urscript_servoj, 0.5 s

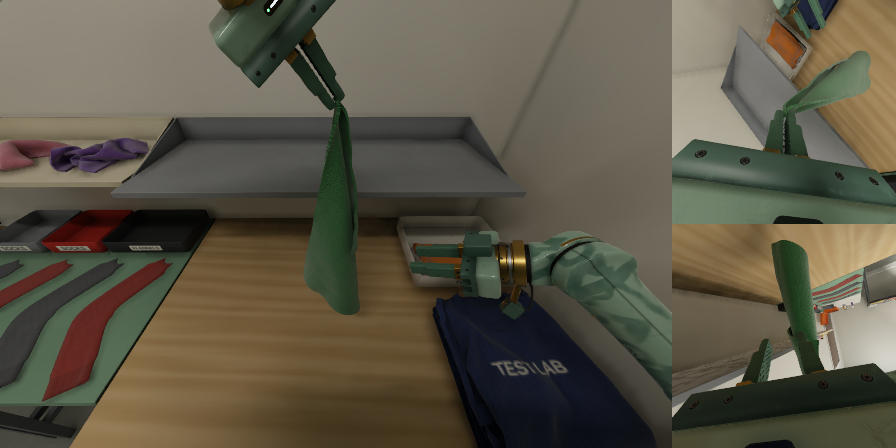R joints 17 52 -9 132 102 -65 -3, 423 -160 286, 43 80 -43, -88 47 0, 36. L joints 124 28 -73 100 127 -92 130, 458 7 554, 44 -50 -75, -23 75 -63, 4. Torso joints 364. Base. Head 0 40. Camera 142 0 610, 76 0 -64, 0 -100 0
servoj([0.2980, 0.9018, -0.1642, 2.3016, 1.7813, -1.1419, -0.0546]) # right
rq_move(173) # right
servoj([2.1566, 0.4912, -1.2785, 1.7462, 2.2237, -1.6129, 2.2714]) # left
rq_move(245) # left
set_torso([0.364])
set_base([0.000, 0.000, 0.0000])
set_head([-0.0007, 0.6994])

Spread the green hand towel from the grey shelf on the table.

servoj([0.2895, 0.8738, -0.1895, 2.3865, 1.5597, -1.1286, 0.1587]) # right
servoj([2.2468, 0.4579, -1.3899, 1.7018, 2.2425, -1.6056, 2.5988]) # left
rq_move(255) # left
